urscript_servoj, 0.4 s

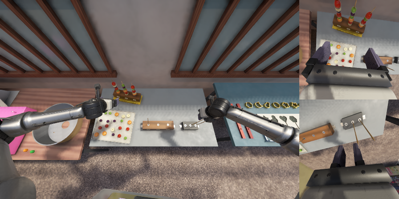R joints 69 61 -96 112 70 -71 55, 433 -315 307, 0 0 -100, 0 -100 0, 24. L joints 61 65 -90 129 25 -66 -100, 463 286 365, 63 1 -78, 2 -100 0, 94. Torso joints 553. Base. Head 6 64. Camera 221 6 940, 43 4 -90, 10 -99 0
servoj([1.2010, 1.0708, -1.6750, 1.9605, 1.2304, -1.2445, 0.9558]) # right
rq_move(190) # right
servoj([1.0713, 1.1420, -1.5677, 2.2485, 0.4342, -1.1547, -1.7491]) # left
rq_move(0) # left
set_torso([0.553])
set_base([0.000, 0.000, 0.0000])
set_head([0.1009, 1.1220])

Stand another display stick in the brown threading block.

servoj([1.1862, 1.1034, -1.6722, 1.9245, 1.2376, -1.2193, 0.8916]) # right
servoj([1.0713, 1.1415, -1.5677, 2.2485, 0.4342, -1.1558, -1.7490]) # left
set_head([0.1025, 1.1216])
